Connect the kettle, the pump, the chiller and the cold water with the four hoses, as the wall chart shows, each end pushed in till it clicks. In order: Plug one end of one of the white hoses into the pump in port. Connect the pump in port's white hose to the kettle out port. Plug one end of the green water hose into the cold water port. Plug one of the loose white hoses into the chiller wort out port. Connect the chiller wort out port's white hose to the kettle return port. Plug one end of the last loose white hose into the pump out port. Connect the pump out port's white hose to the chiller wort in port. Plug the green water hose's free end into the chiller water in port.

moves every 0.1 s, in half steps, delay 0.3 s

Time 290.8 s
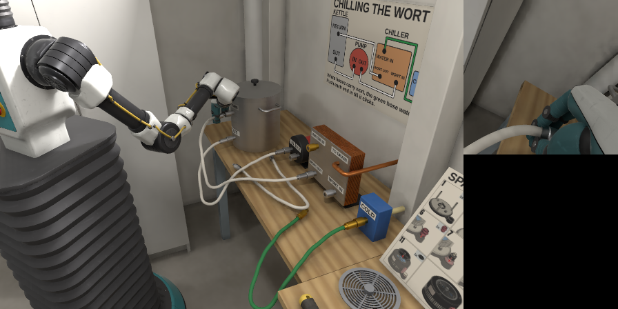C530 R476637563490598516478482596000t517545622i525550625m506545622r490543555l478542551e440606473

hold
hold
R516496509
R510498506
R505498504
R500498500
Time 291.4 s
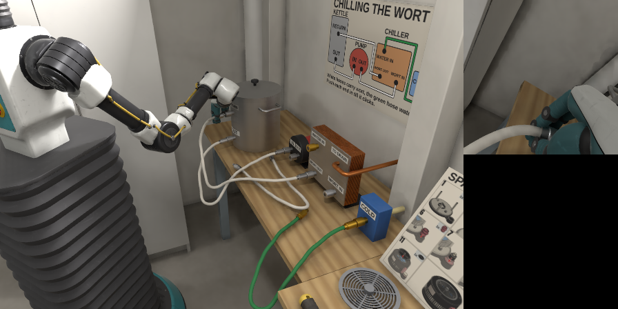C530 R476637563490598516478482596000t518545622i525549625m506545622r489543555l478542551e440606473

hold
R500500503i493485492
Rt501521490i495489495m499495497r500499502l501499501
Rt499504498i498501499m500506501r500498506l501499503
Rt498491502i498509501m501513503r500498509l501498504
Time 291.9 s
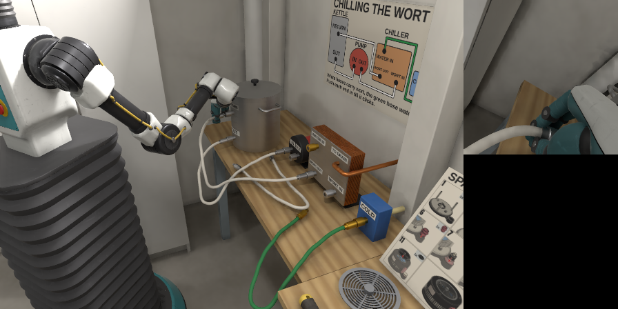C530 R476637563490598516478482596000t518545622i526548625m506545622r490543555l478542551e439607472

R500500503t498489502i499511501m501513503r500499509l501498507
Rt497488502i499506500r500500507
Rt498493501m500503501r500500504
Rt499498501r500500504
Rt500501500m500499500
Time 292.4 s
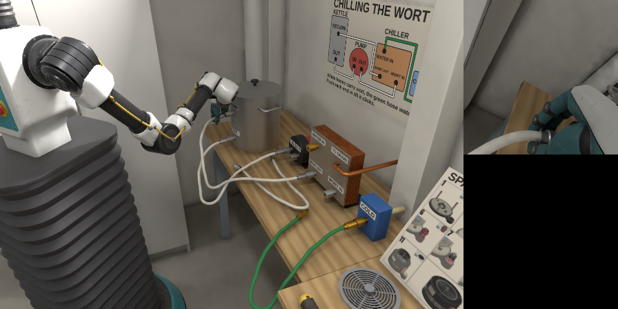C530 R475637563490598516478482596009t515535624i524559626m506559625r490540565l479539558e439607472

Rt501503499
Rt501502499
Rr500501502
hold
Rt500496500i500504500m500504500
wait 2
Rr500501501
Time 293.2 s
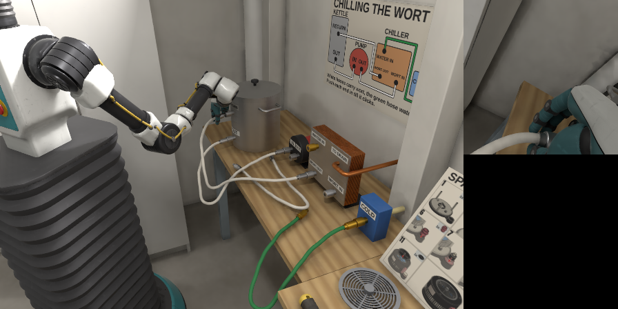C530 R476636563490598516478482596013t515533624i524561625m506561625r490540567l479539559e439607473

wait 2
R497500497500496497500t500496500i500503500m500504499
R494496495504492493500t500494500i500505500m500506499
R490492494508486485500m500505500
R485486490513480479500r500500499
R483486486517478475500i500501500
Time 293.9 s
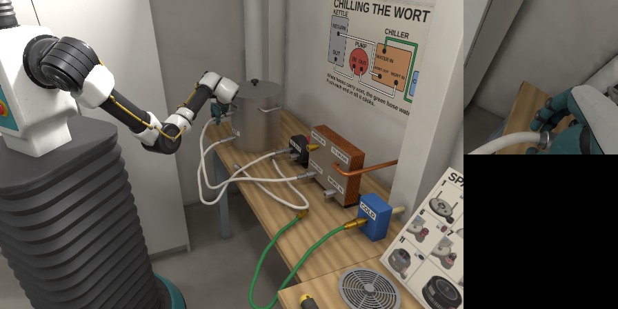C530 R475636563492598517475482595023t515528624i524565625m506566625r490541567l479539559e439608472

R485490484518478476500r500499499
R485494487520478477500
R486494488520478480500
R489496491516482485500
R492496493512488489500
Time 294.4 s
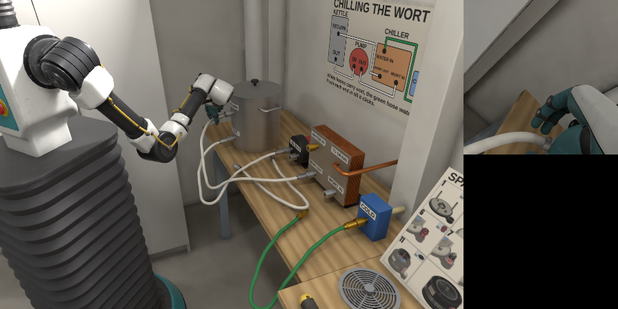C530 R473634560508595531454476585028t515525624i524568625m506568625r490540567l479539559e436612465

R493496496505494494500
hold
R497496500
hold
hold
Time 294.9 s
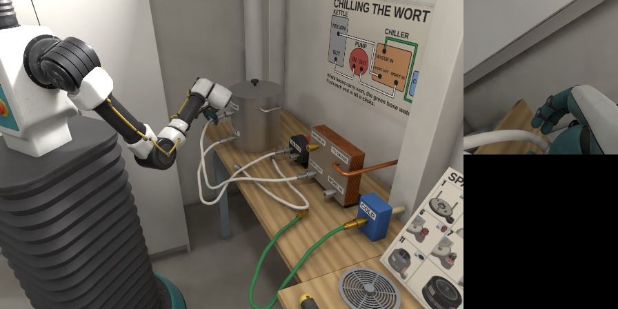C530 R471634559512591540443473578028t515525624i524568625m506568625r490540567l479539559e436614461

hold
Rt500504500i500496500m500495500
hold
Ri500496500m500495500
Rt500503500i500495500m500495500
Rt500503500m500495500
Rt500503500i500495500m500495500
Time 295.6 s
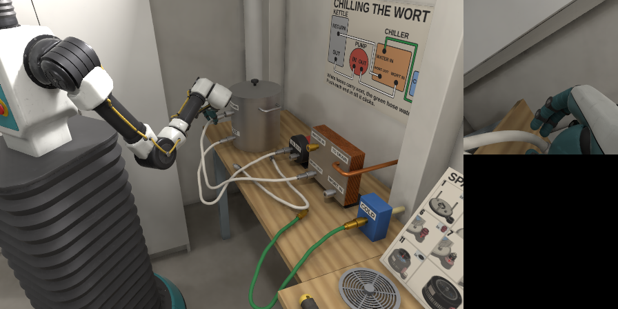C530 R472634559512591540443473578020t515529624i524564625m506563625r490540567l479539559e436613461

Rt500503500i500495500m500495500
Rt500503500i500495500m500495500
Rt500503500i500495500m500495500
Rt500504500i500495500m500495500
Rt500505500i500495500m500494500
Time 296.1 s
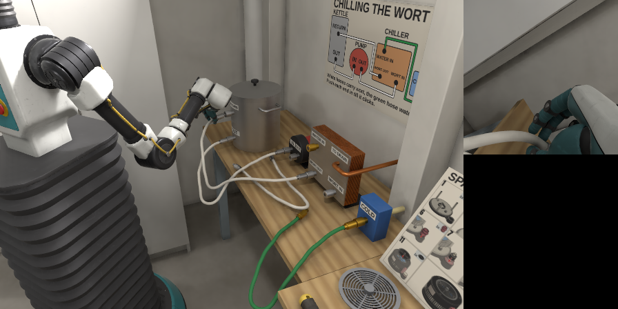C530 R472634559512591540443473578009t515532624i524557625m506556625r490540567l479539559e436613461

Rt500506500i500494499m500496499
R500496500t500502500i500494499m500498499
R503490503t500512496i498495498m499493496r500500499
R505486507t502526490i496488495m498485492r500500497l500500498
R511482509t504538483i494483492m497480489
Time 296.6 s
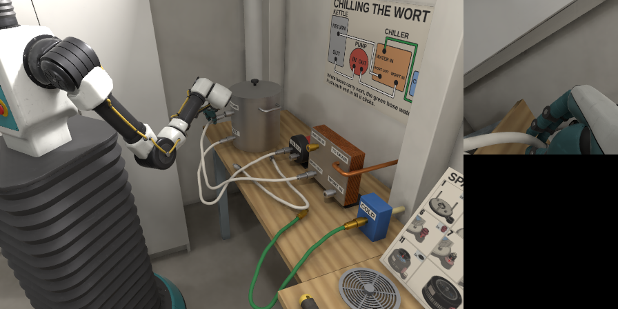C530 R472633559512591540443473578006t516531626i525552626m507554627r490540567l479539559e436613461

R516484512t505539481i494482491m497479488r500500497l501500497
R522488514r500500497
R525492514r500500497l501501498
R526494512r500500497l500500498
R522496511r500500497l500500498
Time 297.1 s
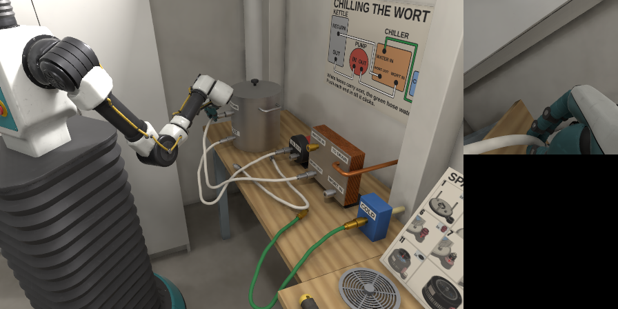C530 R473631561511591540443473578002t515535624i524550625m507554627r490540562l479539556e438612463

Rl500500498
R515494508r500501497l500501498
R507496504l500501498
R500496500
R493498496503500497500r500501499l500501499
